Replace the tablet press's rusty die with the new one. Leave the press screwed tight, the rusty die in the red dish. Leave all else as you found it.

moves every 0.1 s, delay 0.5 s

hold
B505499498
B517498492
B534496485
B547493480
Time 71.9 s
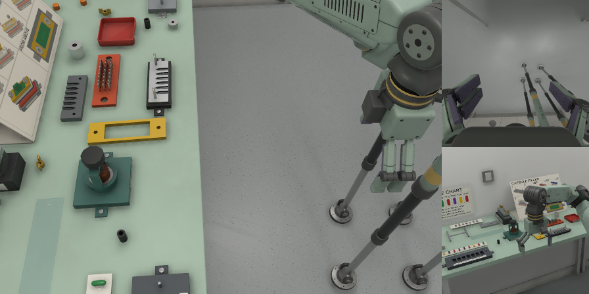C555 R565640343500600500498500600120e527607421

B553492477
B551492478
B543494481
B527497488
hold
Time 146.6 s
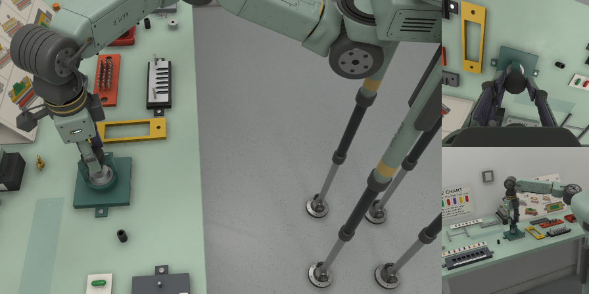C555 R443663359501600500512500401042e494616433

R500500500501559500500
R500500501500558500500
R500500501500549500500e502494500
R500500501500537500500
R500500501500526500500
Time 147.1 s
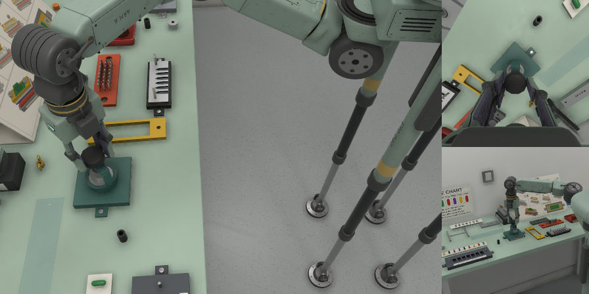C555 R443663359500600500419500441042e494614433

R500500500500519500500
R500500500501510500500
hold
R500500500500502500500
hold
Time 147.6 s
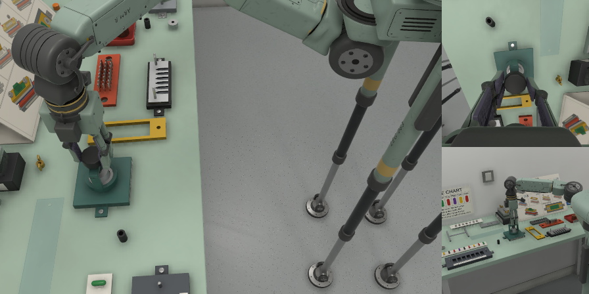C555 R443663359500600500401500513043e495612433

R500501500500501500514
hold
hold
hold
hold
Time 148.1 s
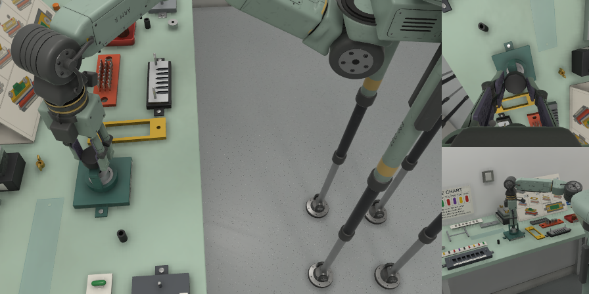C555 R443663359500600500402500521042e495612432

R500499500
R500497500
R500487500
R501474500500500500540
R507461503500500500540
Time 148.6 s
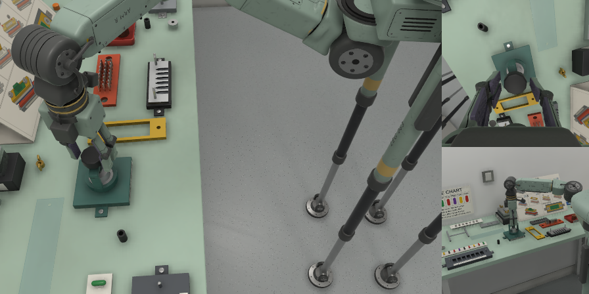C555 R443663359500600500402500522057e495612432

R514457506500500500540
R524468512500500500540e511485516
R530483515500500499540e507496525
R526494514500500499540e504502524
R518498509500500499534e503501516
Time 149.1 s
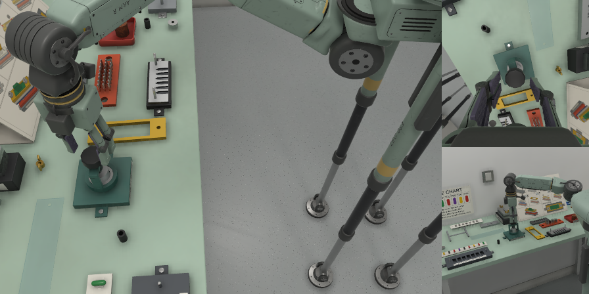C555 R444653359500600500402500522062e497608431

R509500504
hold
hold
hold
hold
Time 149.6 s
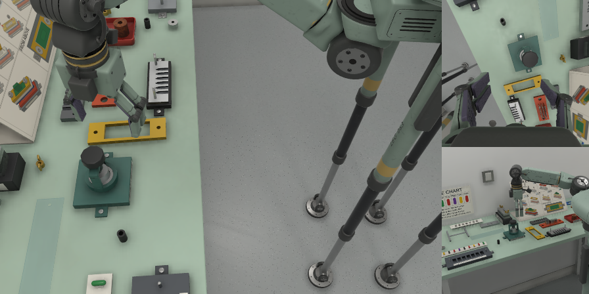C555 R457644365500600500402500522108e501604441

hold
hold
hold
hold
hold
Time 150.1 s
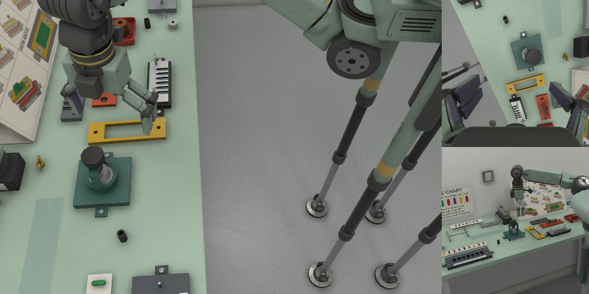C555 R457644365500600500402500522120e501604441

hold
hold
hold
hold
hold
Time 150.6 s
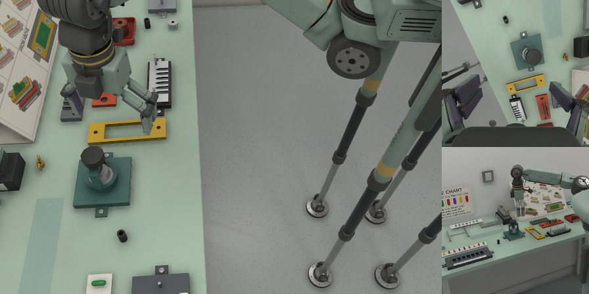C555 R457644365500600500402500522120e501604441

done
